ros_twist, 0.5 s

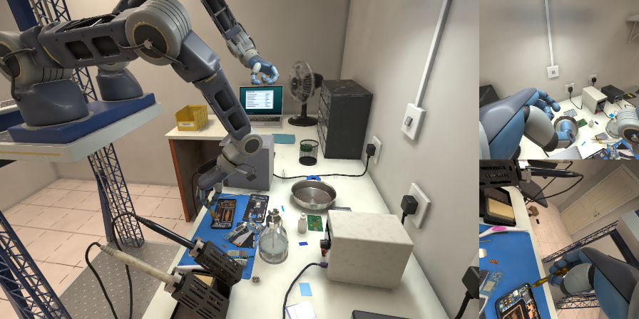R 591 -111 99, -10 0 -99, -86 -50 9, 0, tips 13 36 103, 21 48 105, 4 49 104, -9 32 49. L 723 155 389, 0 -71 -71, -100 0 0, 13, tips 15 -21 90, 14 -58 91, 5 -37 62, -9 -34 55. Camera 813 -630 516, -21 87 -45, 98 20 -6

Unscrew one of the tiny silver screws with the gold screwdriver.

right_twist: {linear: {x: 0.000, y: 0.000, z: 0.000}, angular: {x: 0.00, y: 0.00, z: 0.00}}
right_gripper: {position: 0.000}
right_thumb: {thumb_x: 0.002, thumb_y: 0.011, thumb_z: -0.004}
right_index: {index_x: 0.001, index_y: 0.004, index_z: 0.001}
right_middle: {middle_x: -0.001, middle_y: 0.007, middle_z: 0.005}
right_ring: {ring_x: 0.000, ring_y: 0.000, ring_z: 0.000}
left_twist: {linear: {x: 0.000, y: 0.000, z: 0.000}, angular: {x: 0.00, y: 0.00, z: 0.00}}
left_gripper: {position: 0.014}
left_thumb: {thumb_x: 0.000, thumb_y: 0.000, thumb_z: 0.000}
left_index: {index_x: 0.000, index_y: 0.000, index_z: 0.000}
left_middle: {middle_x: 0.000, middle_y: 0.000, middle_z: 0.000}
left_ring: {ring_x: 0.000, ring_y: 0.000, ring_z: 0.000}
